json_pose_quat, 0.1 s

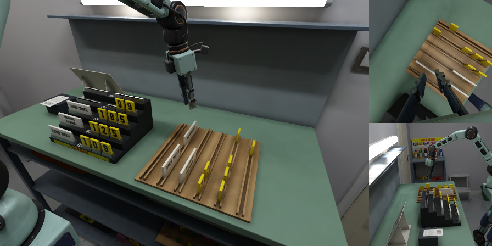R 576 -169 208, 16 -15 -98, -66 -75 1, 30. Base. Camera -7 -391 505, 78 32 -53, 39 -92 1
{"arm": {"position": [0.576, -0.169, 0.208], "rotation": [0.041, 0.929, -0.353, 0.101], "gripper": 0.030}, "base": [0.000, 0.000, 0.000]}

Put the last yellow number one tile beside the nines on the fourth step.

{"arm": {"position": [0.582, -0.219, 0.198], "rotation": [0.035, 0.953, -0.282, 0.108]}}
